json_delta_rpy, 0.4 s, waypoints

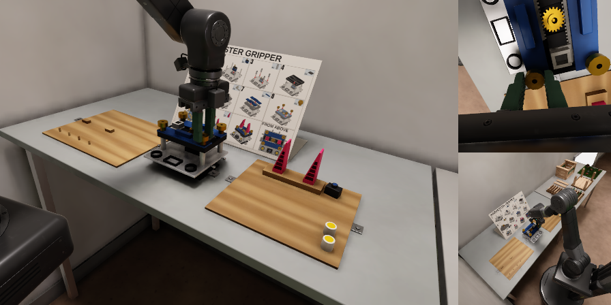R 457 -249 110, 0 0 -100, 92 -39 0, 25. Base. Camera -116 -477 399, 85 24 -47, 31 -95 7

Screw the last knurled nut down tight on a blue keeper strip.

{"arm": {"position": {"x": -0.5, "y": -0.4, "z": 1.3}, "rotation": {"roll": -0.2, "pitch": -0.4, "yaw": -49.5}, "grip": 0.00}}
